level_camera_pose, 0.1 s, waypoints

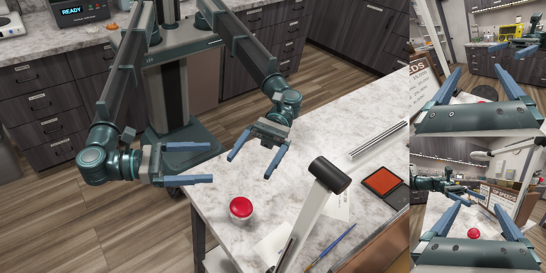R 4 447 391, 100 -1 4, 4 0 -100, 80. L 101 467 401, -55 7 -83, -84 0 55, 80. Camera 1584, 0 69 72, 100 0 0
R501612348600499504504500400080 L525617350445507417416500555080

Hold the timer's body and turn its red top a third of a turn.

R501618348600497504504500400080 L525623350445506417417501555080
